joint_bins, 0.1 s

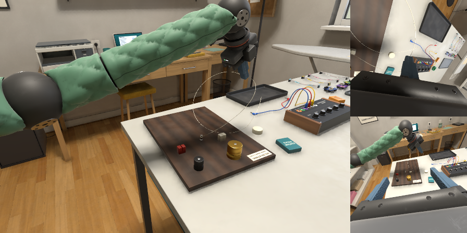R joints 28 44 5 118 -92 72 -22, 739 -356 331, 58 75 -30, 80 -60 5, 110. L joints 75 3 -54 59 44 -81 -75, 1070 -111 197, 48 -18 -86, 75 -42 51, 0. Torso joints 588. Camera 392 -188 381, 80 39 -46, 43 -90 -3

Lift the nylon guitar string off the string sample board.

128 128 128 128 128 128 128 255 129 126 127 128 133 123 118 0 128
